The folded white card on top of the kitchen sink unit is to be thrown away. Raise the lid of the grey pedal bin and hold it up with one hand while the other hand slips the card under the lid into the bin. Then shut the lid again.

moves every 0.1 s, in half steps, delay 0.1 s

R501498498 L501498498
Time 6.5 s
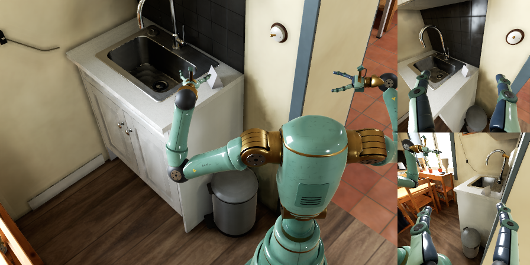C547 R605743529404513526526497596083t500451596i500549597e661780474 L482722523515520597598509483084t500550596i500451597e467771458

R501500498 L501500498
R501506498e499508502 L501506498e501508503
R501514498e499516502 L502514497e501518505
R501520498e499524502 L501520498e500524507
R500526496e501530503 L499524497e500528507
R500532496e501536503 L499532497e500536507
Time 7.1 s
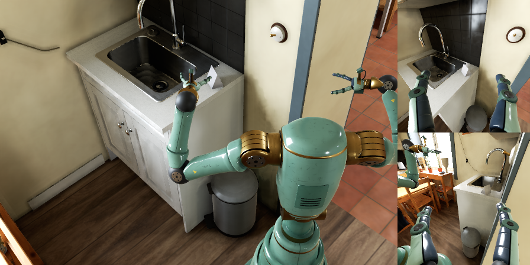C547 R606747530404513526526497596083t500450596i500549597e661785474 L482726524515520597598509483084t500550596i500451597e468776459

R501538498e500542504 L501538498e502542508
R501544498e499546502 L501544498e502546508
R501550498e498548499 L501550498e505552507
R501552498e497550498 L502552497e506554506
R501546498e499546502 L502544497e503546506
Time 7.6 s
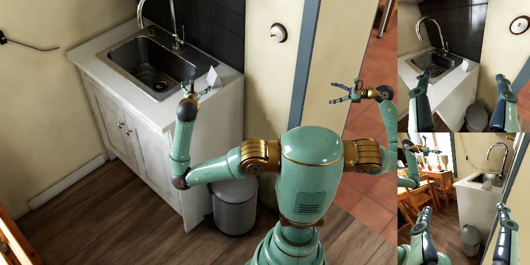C547 R606759530404513526526497596083t500450596i500549597e661798474 L482738524515520597598509483084t500550596i500451597e469790461

R501542498e501544503 L501540498e500542507
R501540498e500542504 L501540498e500542507
R501540498e500542504 L499540497e501542505
R501536498e500540504 L499538497e499538506
R499538497e500542504 L501538498e499540506
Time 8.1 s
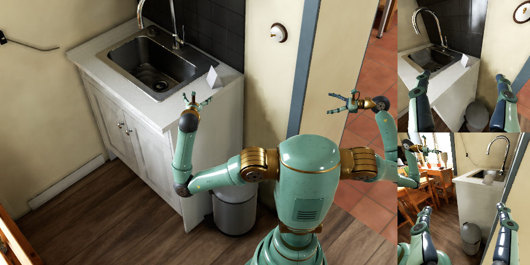C547 R606771530404513526526497596083t500450596i500549597e661810475 L482750524515520597598509483084t500550596i500451597e469802463

R499542497e501544503 L501542498e500542507
R501544498e501546503 L501544498e500546507
R502540497e501544505 L501540498e499542506
R502540497e500544504 L501540498e499542506
R501540498e500544504 L500540496e500542507
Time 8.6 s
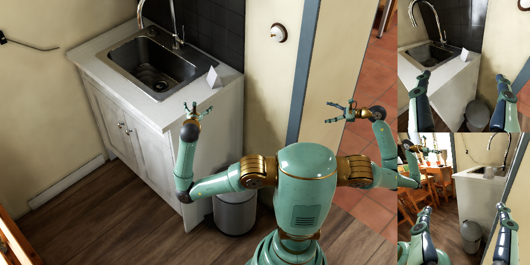C547 R606783530404513526526497596083t500450596i500549597e662822475 L482762524515520597598509483084t500550596i500451597e470814464

R501542498e500544504 L500542496e500544507
R501544498e501546503 L501544498e500546507
R499542497e500546504 L501542498500500500500e499542509
R501542498e500546504 L501542498e500542507
R501540498e500544504 L501540498e499540506
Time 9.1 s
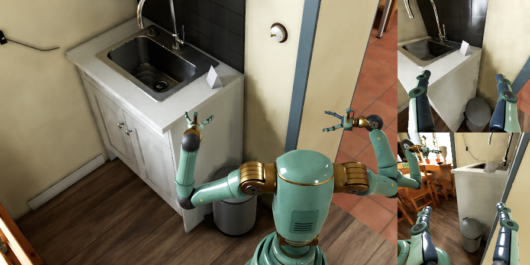C547 R606795530404513526526497596083t500450596i500549597e662835476 L482774524515520597598509483084t500550596i500451597e470827466

R499542497e500544504 L501540498e500542507
R499540497e500544504 L499540497e500542507
R501540498497500501500e500544504 L499540497e500542507
R501538498e501542505 L501538498e498540508
R501540498500500500500e501544505 L501538498e498540508
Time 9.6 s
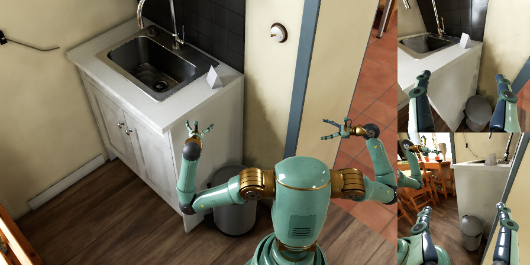C547 R606807530404513526526499596083t500450596i500549597e662847477 L482786524515520597598509483084t500550596i500451597e470839468

R501544498e500546504 L501544498e500544507
R501542498e500546504 L501544498e500544507
R501542498e500546504 L501542498500500500500e500544507
R499542497e498546503 L501540498e500542507
R499538497e500544504 L499538497e500540507
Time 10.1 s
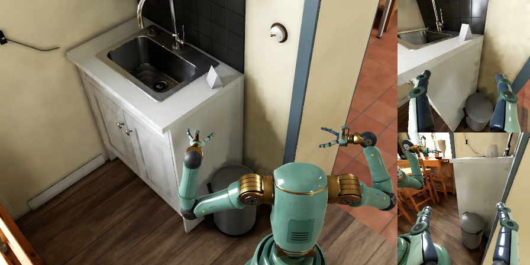C547 R606817530404513526526498596083t500450596i500549597e662857478 L482796524515521597598509483084t500550596i500451597e470849470

R501536498e500542507 L500536496e498538508
R501538498e500544507 L502538497e498540508
R502540497e499546506 L501540498e499542509
R502540497e499546506 L499540497e500542507
R499536497e499544509 L499536497e498540508
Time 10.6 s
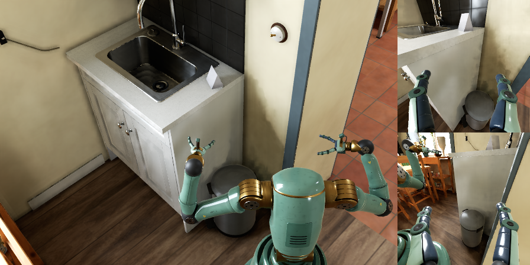C547 R606828530404513526526498596083t500450596i500549597e662869479 L482807524515521597598509483084t500550596i500451597e470860472

R499530497e502540513 L502530497e495534509
R501524498502500501500e503534511 L502524497e493528508
R502518497e500526507 L499518497e497520505
R500510496e497516505 L499510497e501514503
Re496508502 L500504496
